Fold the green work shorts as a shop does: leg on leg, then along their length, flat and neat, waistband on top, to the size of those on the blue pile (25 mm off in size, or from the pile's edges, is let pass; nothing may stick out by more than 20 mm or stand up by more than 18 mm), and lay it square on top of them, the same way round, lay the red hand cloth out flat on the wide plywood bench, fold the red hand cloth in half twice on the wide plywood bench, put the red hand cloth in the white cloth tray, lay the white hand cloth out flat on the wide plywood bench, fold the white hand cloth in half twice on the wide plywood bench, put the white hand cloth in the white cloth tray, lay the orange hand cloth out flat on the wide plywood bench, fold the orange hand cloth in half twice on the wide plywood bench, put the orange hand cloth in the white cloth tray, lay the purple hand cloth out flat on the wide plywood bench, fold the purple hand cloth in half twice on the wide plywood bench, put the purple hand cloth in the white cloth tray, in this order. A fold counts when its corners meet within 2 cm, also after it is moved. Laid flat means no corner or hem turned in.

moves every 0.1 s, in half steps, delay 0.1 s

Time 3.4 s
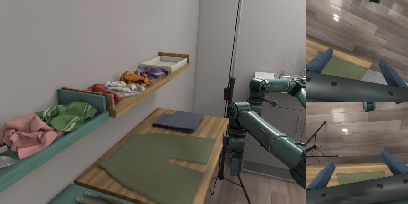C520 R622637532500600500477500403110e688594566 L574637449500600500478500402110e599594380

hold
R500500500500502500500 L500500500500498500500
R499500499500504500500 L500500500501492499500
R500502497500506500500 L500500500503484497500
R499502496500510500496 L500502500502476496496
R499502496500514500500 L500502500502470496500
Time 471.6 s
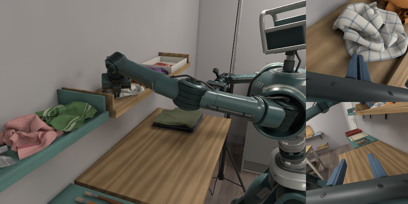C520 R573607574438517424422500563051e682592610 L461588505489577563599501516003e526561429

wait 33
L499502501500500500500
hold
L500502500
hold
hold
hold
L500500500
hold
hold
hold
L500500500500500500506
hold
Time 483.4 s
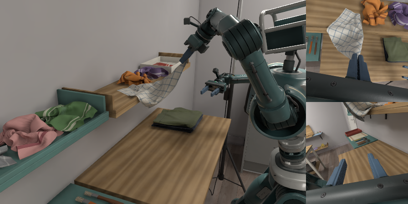C520 R573607574438517424422500563051e682592610 L530551509450580534557501582002e557519417

L528500495495502491500e496502504
L528500495496502493500e489508505
L528500495496500493500e491504505
L527500497496500493500
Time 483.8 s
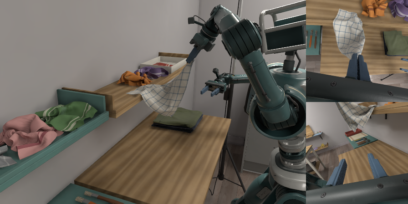C520 R573607574438517424422500563051e682592610 L537551508455584532558500581002e557519417

L520500498496502496500
L513500499497500497500
hold
hold
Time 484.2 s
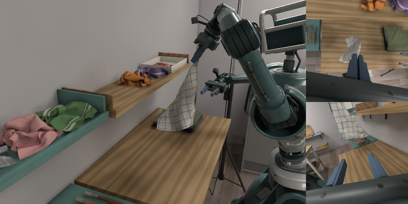C520 R573607574438517424422500563051e682592610 L541551508459586530559500581002e557519418

hold
hold
hold
hold
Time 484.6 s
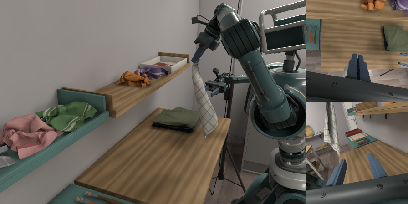C520 R573607574438517424422500563051e682592610 L541551508459586530558500581002e557519419

hold
hold
hold
hold
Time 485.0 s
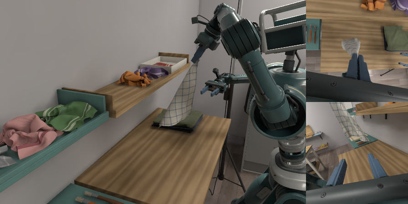C520 R573607574438517424422500563051e682592610 L541551508459586530558500581002e557519419

hold
hold
hold
hold
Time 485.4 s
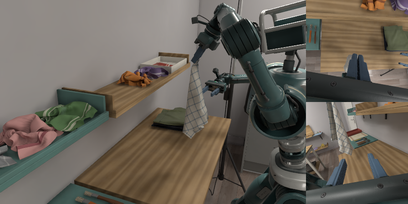C520 R573607574438517424422500563051e682592610 L541551508459586530558500581002e557519419

hold
hold
hold
hold
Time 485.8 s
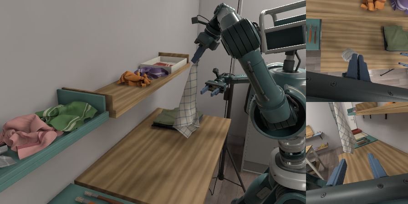C520 R573607574438517424422500563051e682592610 L541551508459586530558500581002e557519418

hold
hold
hold
hold
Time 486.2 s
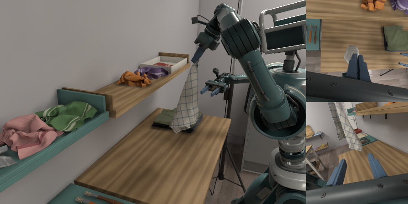C520 R573607574438517424422500563051e682592610 L541551508459586530558500581002e557519418

hold
hold
hold
hold
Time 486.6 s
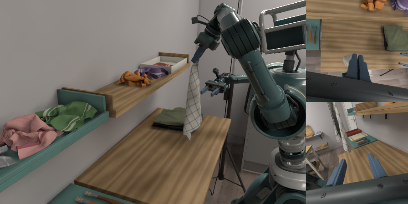C520 R573607574438517424422500563051e682592610 L541551508459586530558500581002e557519419

hold
hold
hold
hold
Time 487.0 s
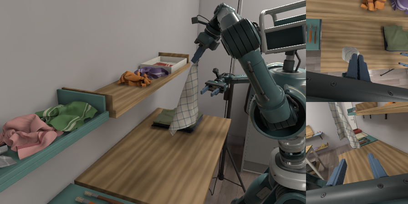C520 R573607574438517424422500563051e682592610 L541551508459586530558500581002e557519419

hold
hold
hold
hold
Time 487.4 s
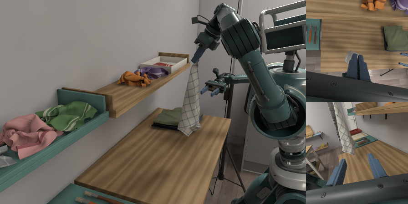C520 R573607574438517424422500563051e682592610 L541551508459586530558500581002e557519419

hold
hold
hold
hold
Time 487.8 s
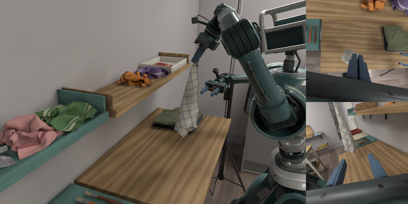C520 R573607574438517424422500563051e682592610 L541551508459586530558500581002e557519419

hold
hold
hold
hold
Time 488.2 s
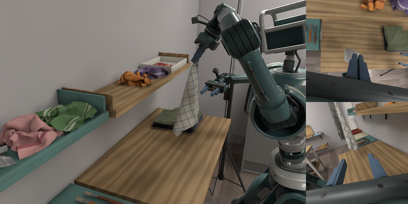C520 R573607574438517424422500563051e682592610 L541551508459586530558500581002e557519419

hold
hold
hold
hold
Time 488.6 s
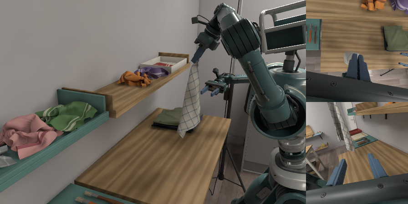C520 R573607574438517424422500563051e682592610 L541551508459586530558500581002e557519419

hold
hold
hold
hold
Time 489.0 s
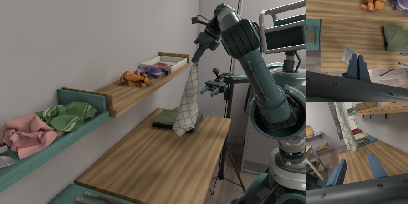C520 R573607574438517424422500563051e682592610 L541551508459586530558500581002e557519419

hold
hold
hold
hold
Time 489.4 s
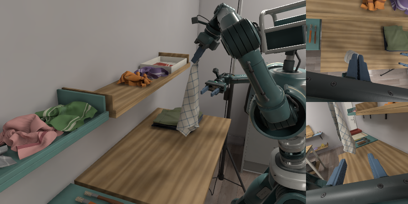C520 R573607574438517424422500563051e682592610 L541551508459586530558500581002e557519419

hold
hold
hold
hold
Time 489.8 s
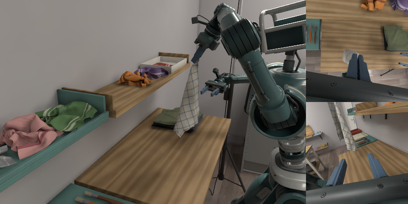C520 R573607574438517424422500563051e682592610 L541551508459586530558500581002e557519419

hold
hold
hold
hold
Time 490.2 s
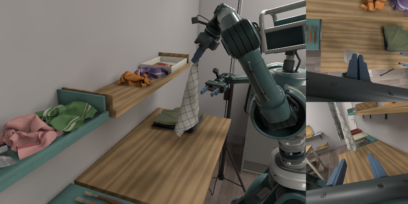C520 R573607574438517424422500563051e682592610 L541551508459586530558500581002e557519419

hold
hold
hold
hold
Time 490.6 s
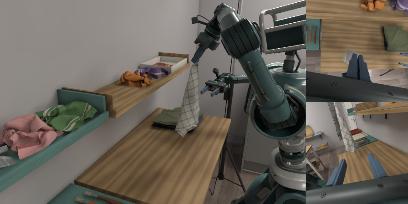C520 R573607574438517424422500563051e682592610 L541551508459586530558500581002e557519419

hold
hold
hold
hold
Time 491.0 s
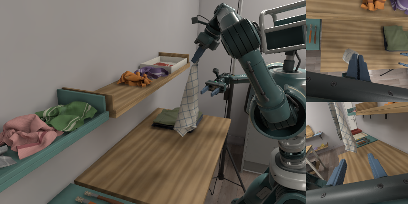C520 R573607574438517424422500563051e682592610 L541551508459586530558500581002e557519419

hold
hold
hold
hold
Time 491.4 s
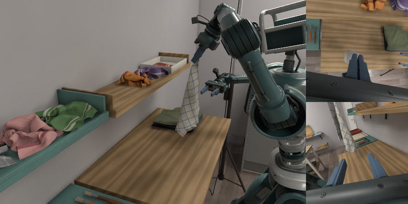C520 R573607574438517424422500563051e682592610 L541551508459586530558500581002e557519419

hold
hold
hold
hold
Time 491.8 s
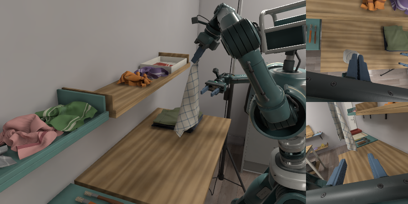C520 R573607574438517424422500563051e682592610 L541551508459586530558500581002e557519419

hold
hold
hold
hold
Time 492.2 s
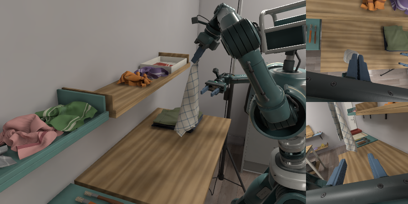C520 R573607574438517424422500563051e682592610 L541551508459586530558500581002e557519419

hold
hold
hold
hold
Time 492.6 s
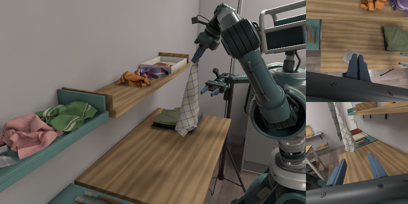C520 R573607574438517424422500563051e682592610 L541551508459586530558500581002e557519419

hold
hold
hold
hold
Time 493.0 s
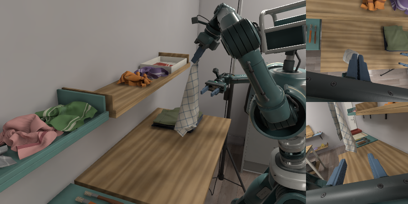C520 R573607574438517424422500563051e682592610 L541551508459586530558500581002e557519419

hold
hold
hold
hold
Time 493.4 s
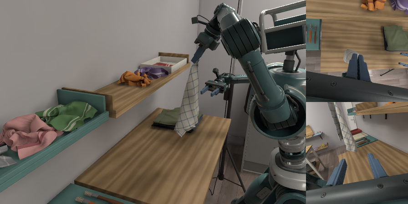C520 R573607574438517424422500563051e682592610 L541551508459586530558500581002e557519419

hold
hold
hold
hold
hold
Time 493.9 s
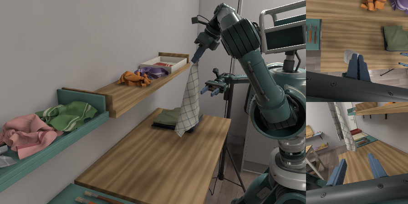C520 R573607574438517424422500563051e682592610 L541551508459586530558500581002e557519419

hold
hold
hold
hold
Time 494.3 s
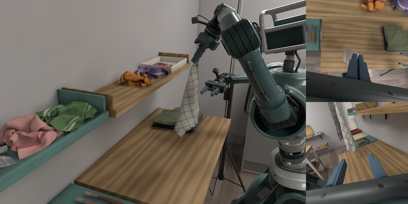C520 R573607574438517424422500563051e682592610 L541551508459586530558500581002e557519419

hold
hold
hold
hold
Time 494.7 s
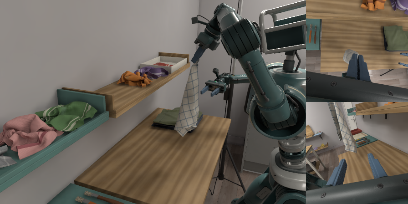C520 R573607574438517424422500563051e682592610 L541551508459586530558500581002e557519419

hold
hold
R497502491500500500497
R496502481499498501493
R493504466497498503500
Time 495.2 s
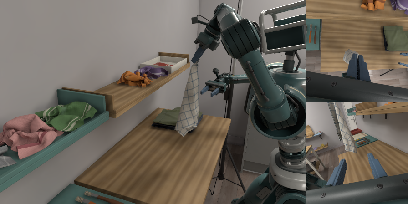C520 R572607573438517424422500563048e682592611 L541551508459586530558500581002e557519419

R489506450497496503496
R488506443497496503500
R488508443497496503495e457418524
R488508443497498503500e441412522
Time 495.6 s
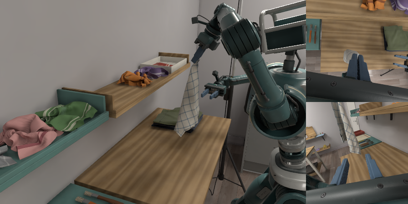C520 R570608564440514422421500561040e677586613 L541551508459586530558500581002e557519419

R485510443497498503496e439440516
R486510442494496503500
R486508442494496503495 L500500500
R488506443497496503500e442486508
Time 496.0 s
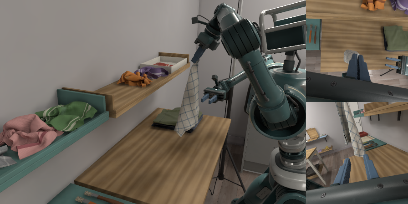C520 R568610551441511420419501559031e664572617 L541551508459586530558500581002e557519419

R489508442497496503495e438486506
R488508443496496504500e436492505
R488508443496498504496e432496501
R488506443497498503500e424486495
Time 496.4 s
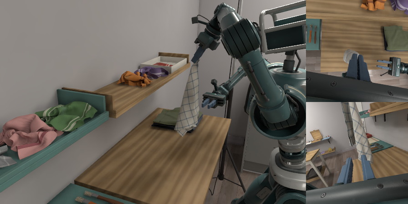C520 R565612538444507418417501556021e650569619 L541551508459586530558500581002e557519418

R489506450497496503500e422476490
R493504469e441482487
R496502487e475490494
hold
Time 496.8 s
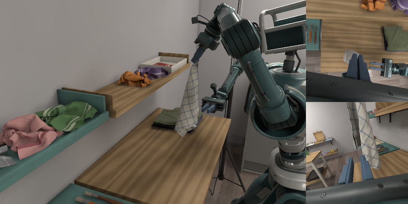C520 R563613527446504416416500555017e634566617 L541551508459586530558500581002e557519419

R500500500
hold
hold
R500500500
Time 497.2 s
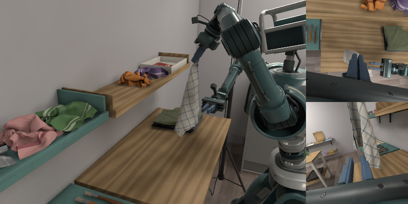C520 R562613527445504416416500555017e633565617 L541551508459586530558500581002e557519419

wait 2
R500500503
R500498508
R501498516503502500500
R501498524504504502500
R502496531504504502500
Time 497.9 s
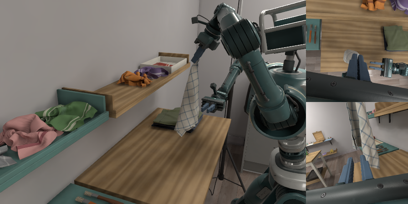C520 R563613529445505417417500555017e635565617 L541551508459586530558500581002e557519418

R503494538506504500500
R506492541506506500500e549492503
R506492547504508502500e555500503
R508494550504508502500e555500500
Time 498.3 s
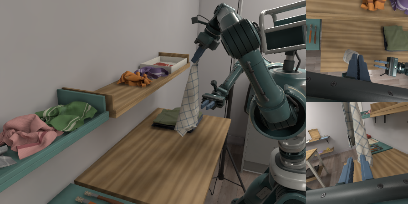C520 R563612537442508419419497558017e643562617 L541551508459586530558500581002e557519418

R510492551503508500500e559502499
R511492550503508500500e564510498
R514494547501508499500e561518495
R514496544500508500500e564526495
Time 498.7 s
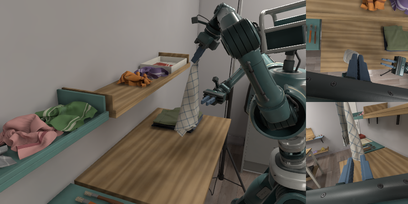C520 R565610548437509423423495563017e657563617 L541551508459586530558500581002e557519418

R513496537497508500500e560536493
R510500529496506498500e551544493
R508502520494504500500e543552493
R505504511493502501500e536560491
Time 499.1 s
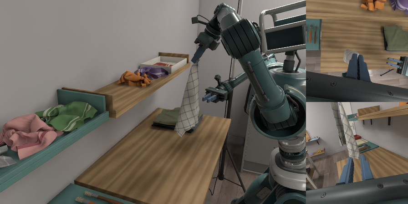C520 R568609556432509427426496568017e670571616 L541551508459586530558500581002e557519418

R503504503492500500500e526566492
R496504493492498500500e514566492 Le499500501
R491506484494496500500
R485504473494494500500
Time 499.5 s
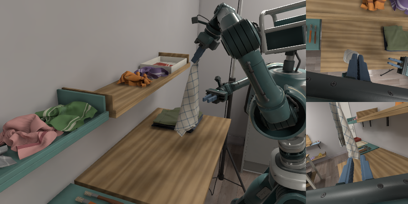C520 R569610557432504427427500568017e676585614 L541551508459586530558500581002e557519419

R484504466493492498500
R483502458494490500500
R480500455496488501500
R479498451499486501500
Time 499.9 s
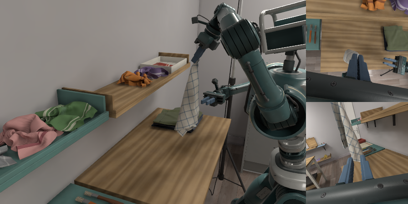C520 R565611550437501423423503563017e672600613 L541551508459586530558500581002e557519419

R480498450500486500500
R483496450500488500500
R483496453503488500500
R485496454504488502500
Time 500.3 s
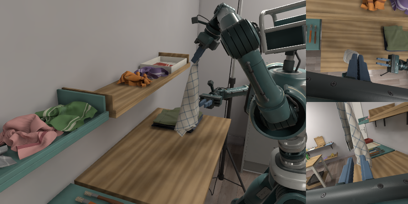C520 R561611539445500417417503555017e661609612 L541551508459586530558500581002e557519419

R489496459504490502500
R491496464503492500500
R494496470503494500500
R495498477503494500500
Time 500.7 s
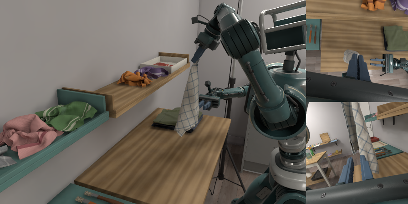C520 R558610529452502412412501548017e651613612 L541551508459586530558500581002e557519419

R496498484503496500500
R497498491
hold
hold
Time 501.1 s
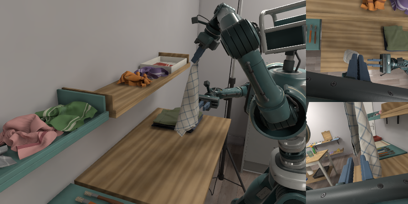C520 R557609526454503411411500546017e647613612 L541551508459586530558500581002e557519419

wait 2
R501502499500502500500
R504504493500506500497
R506506486500514500500
R506508480501520499500
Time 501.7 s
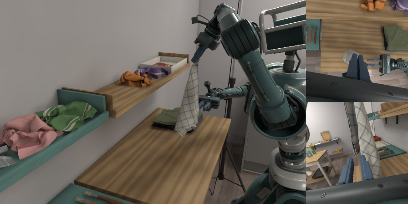C520 R558610525452503412412500548016e648613612 L541551508459586530558500581002e557519419

R503510480501522499500
R501508480501524501500
R498504480500522500500
R495502483500518500500
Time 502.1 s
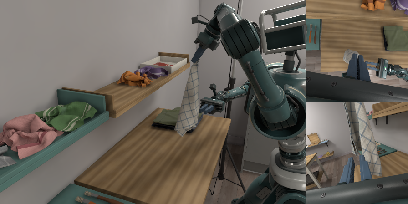C520 R558612521438504421421500562014e648608614 L541551508459586530558500581002e557519419

R491502487500512500500
R491504487500506500500
R489504485500504500500
R488504487500504500500
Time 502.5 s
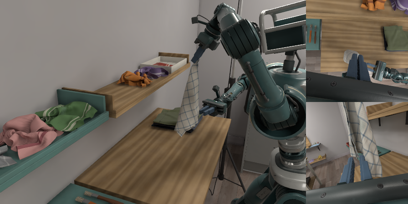C520 R557612517431503428428500569014e639600616 L541551508459586530558500581002e557519419

R485502487
R485502490501504499500
R488502493
R492500494
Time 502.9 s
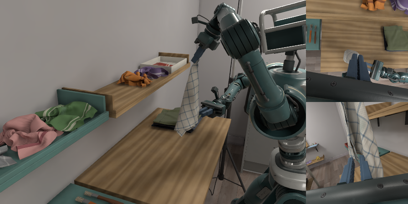C520 R553613515429504430430500571014e632599615 L541551508459586530558500581002e557519419

hold
hold
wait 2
R499500499
hold
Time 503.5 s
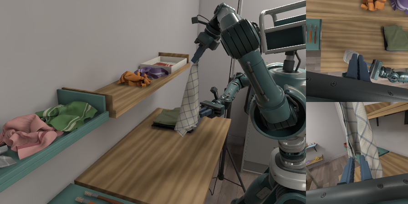C520 R552613514428504430430500572014e631598615 L541551508459586530558500581002e557519419

R496498498
R496498498
R494500497
R495500494
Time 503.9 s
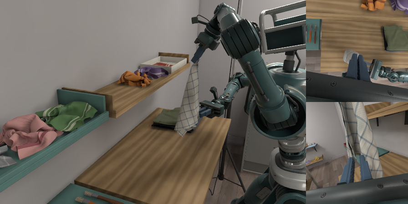C520 R552612513429504430430500572014e630598615 L541551508459586530558500581002e557519419

R495500494
R493500496
R493500496500500500497
R493500493
